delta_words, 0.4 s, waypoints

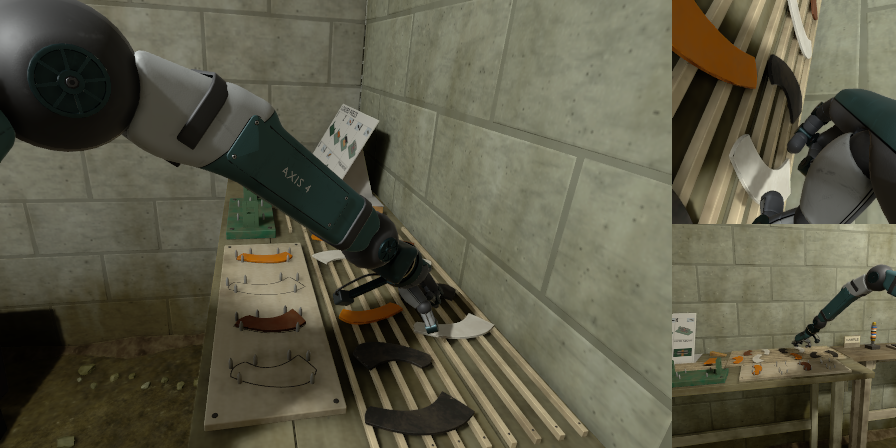R 189 388 559, 58 80 -14, 24 -1 97, 26, tips 17 18 106, 16 75 108, 6 44 74. Base. Camera 425, 2 38 92, 100 -5 0

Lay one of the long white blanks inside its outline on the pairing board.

R right 1 down 29 near 1 tipaway 0 open 1t500500500i500500499m500500500 B500500500
